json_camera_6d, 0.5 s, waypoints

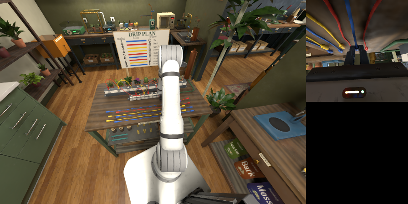R 232 -13 920, 74 34 59, -16 -76 63, 12. Base. Head -26 49. Camera 719, 0 -66 -76
{"arm": {"position": [0.232, -0.013, 0.920], "rotation": [-0.658, 0.555, 0.508, -0.155, -0.761, 0.630], "gripper": 0.012}, "base": [0.000, 0.000, 0.000], "head": [-0.461, 0.855]}

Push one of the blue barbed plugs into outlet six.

{"arm": {"position": [0.184, -0.116, 0.823], "rotation": [-0.922, 0.072, 0.382, 0.136, -0.860, 0.492], "gripper": 0.000}, "base": [0.000, 0.000, 0.000], "head": [-0.461, 0.855]}
